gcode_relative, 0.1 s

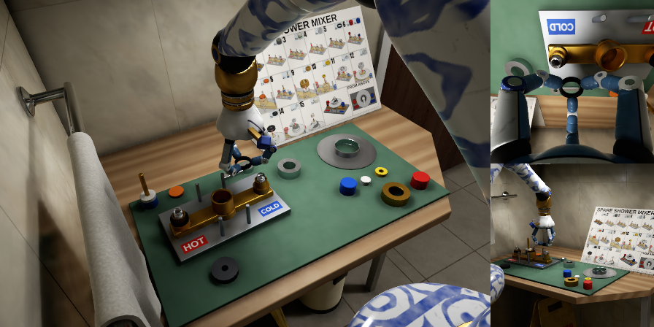R 585 58 99, 2 1 -100, 50 87 1, 31, tips 0 -25 131, 20 11 131, -20 12 131. Camera 76 300 566, 69 -34 -64, -48 -87 -6

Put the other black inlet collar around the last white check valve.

G91 G1 X-7.4 Y-6.7 Z-3.6 A0.0 B0.0 C0.0 S16.1
